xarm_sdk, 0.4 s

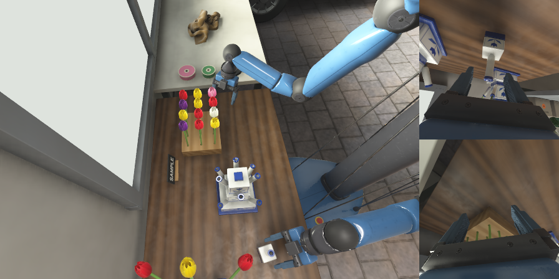R 426 -508 824, 22 13 -97, -66 75 -5, 94. L 515 168 835, 67 -5 -75, 7 100 0, 68. Base. Camera 665 121 1618, -11 -48 -87, -94 33 -7
right.set_servo_cartesian([426.1, -507.6, 823.5, -177.1, 14.8, -138.2])
right.set_gripper_position(850)
left.set_servo_cartesian([514.7, 168.2, 834.9, -179.6, 41.8, 176.1])
left.set_gripper_position(612)
base.move(0.0, 0.0, 0.0)

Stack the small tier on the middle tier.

right.set_servo_cartesian([426.3, -507.8, 823.3, -177.1, 14.8, -138.2])
left.set_servo_cartesian([515.2, 169.3, 825.1, -179.7, 41.9, 176.4])
base.move(-0.1, -0.1, 0.0)
